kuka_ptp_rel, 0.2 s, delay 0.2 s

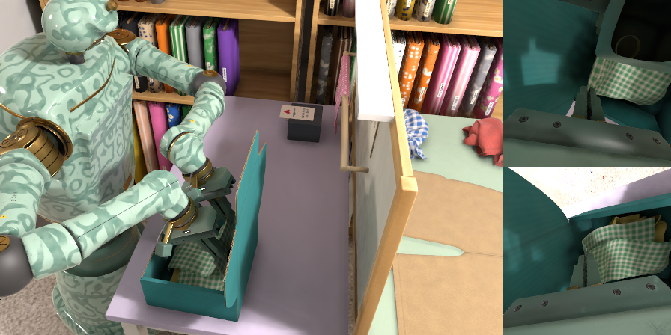R joints 123 69 -114 131 -134 78 136, 490 -279 161, 48 6 -88, -88 3 -48, 3. L joints 96 -16 -83 78 92 -115 36, 495 -176 166, 48 -7 -88, -88 3 -48, 4. Torso joints 247. Base. Camera 663 -865 944, -12 74 -66, 99 16 0

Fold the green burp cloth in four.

R: PTP_REL {A1 -0.56, A2 0.05, A3 -0.13, A4 0.01, A5 -0.55, A6 -0.39, A7 0.35}
R: GRIP(5.7)
L: PTP_REL {A1 -0.46, A2 0.21, A3 -0.36, A4 0.42, A5 -0.95, A6 0.53, A7 0.15}
L: GRIP(1.1)
